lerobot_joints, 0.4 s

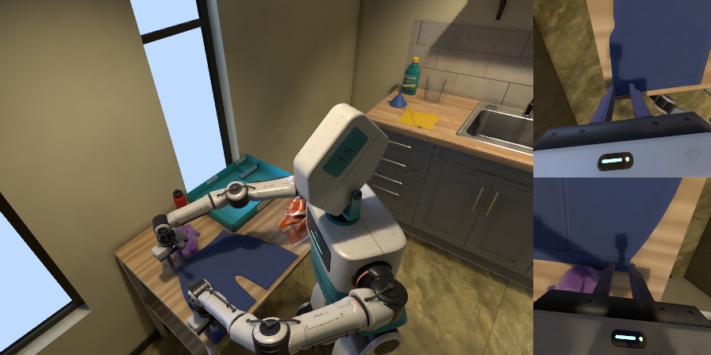R joints 87 15 -107 25 -75 80 -117, 649 -278 29, 0 0 -100, 81 59 0, 33. L joints 95 11 -111 72 101 -72 5, 524 43 27, 0 -1 -100, -81 -59 0, 33. Torso joints 331. Base. Camera 397 629 1132, -13 -78 -62, -97 22 -7
{"right_j1.pos": 87.2, "right_j2.pos": 15.3, "right_j3.pos": -107.2, "right_j4.pos": 25.3, "right_j5.pos": -75.1, "right_j6.pos": 80.1, "right_j7.pos": -116.7, "right_grip.pos": 26, "left_j1.pos": 94.6, "left_j2.pos": 10.5, "left_j3.pos": -111.1, "left_j4.pos": 71.6, "left_j5.pos": 101.3, "left_j6.pos": -72.2, "left_j7.pos": 4.7, "left_grip.pos": 26, "t1.pos": 330.7, "forward.pos": 0.0, "left.pos": 0.0, "turn_left.pos": 0.0}

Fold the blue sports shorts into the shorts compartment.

{"right_j1.pos": 86.2, "right_j2.pos": 15.4, "right_j3.pos": -107.1, "right_j4.pos": 25.2, "right_j5.pos": -75.1, "right_j6.pos": 79.1, "right_j7.pos": -117.0, "right_grip.pos": 26, "left_j1.pos": 94.0, "left_j2.pos": 10.6, "left_j3.pos": -111.5, "left_j4.pos": 72.8, "left_j5.pos": 100.2, "left_j6.pos": -71.0, "left_j7.pos": 6.1, "left_grip.pos": 26, "t1.pos": 330.7, "forward.pos": 0.0, "left.pos": 0.0, "turn_left.pos": 0.0}
